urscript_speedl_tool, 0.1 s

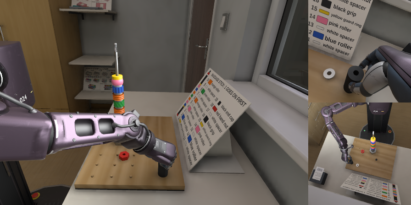R 39 388 435, 3 92 39, 100 0 -9, 15, tips 13 19 104, 13 57 105, 5 36 59, -8 34 53, -18 33 48. Base. Camera 472, 1 41 91, 100 -2 0

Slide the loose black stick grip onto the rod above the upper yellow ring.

speedl(in_tool([0.040, -0.006, -0.073, 0.00, 0.00, 0.00]), a=5)
rq_move(254)
set_thumb([0.002, -0.025, 0.013])
set_index([-0.006, 0.035, 0.016])
set_middle([0.000, 0.000, 0.000])
set_ring([0.000, 0.000, 0.000])
set_little([-0.003, 0.000, -0.010])
set_base([0.000, 0.000, 0.00])
